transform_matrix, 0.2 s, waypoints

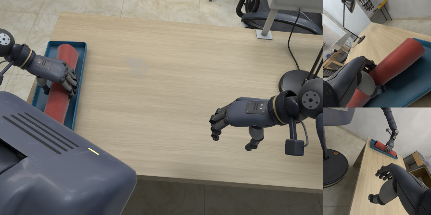R 457 -133 194, 0 0 -100, -16 99 0, 60, tips 15 9 124, 21 84 125, 4 84 125, -13 85 122, -27 87 110. L 422 371 39, 10 -14 -99, -43 89 -17, 41, tips 18 -13 124, 21 -70 126, 4 -68 126, -13 -68 122, -27 -70 109. Camera 30 -152 821, 53 26 -81, 52 -85 7
right matrix: -0.988 -0.156 -0.002 0.457 -0.156 0.988 -0.001 -0.133 0.002 -0.001 -1.000 0.194; gripper: 0.060; thumb: 0.015 0.009 0.124; index: 0.021 0.084 0.125; middle: 0.004 0.084 0.125; ring: -0.013 0.085 0.122; little: -0.027 0.087 0.110
left matrix: -0.898 -0.429 0.096 0.422 -0.439 0.887 -0.142 0.371 -0.024 -0.169 -0.985 0.039; gripper: 0.041; thumb: 0.018 -0.013 0.124; index: 0.021 -0.070 0.126; middle: 0.004 -0.068 0.126; ring: -0.013 -0.068 0.122; little: -0.027 -0.070 0.109

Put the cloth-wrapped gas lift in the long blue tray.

right matrix: -0.988 -0.157 -0.001 0.456 -0.157 0.988 0.000 -0.134 0.001 0.000 -1.000 0.194
left matrix: -0.899 -0.434 0.057 0.416 -0.437 0.896 -0.079 0.379 -0.017 -0.096 -0.995 0.034; gripper: 0.027; thumb: 0.017 -0.046 0.117; index: 0.020 -0.049 0.120; middle: 0.005 -0.056 0.122; ring: -0.012 -0.063 0.121; little: -0.027 -0.069 0.109
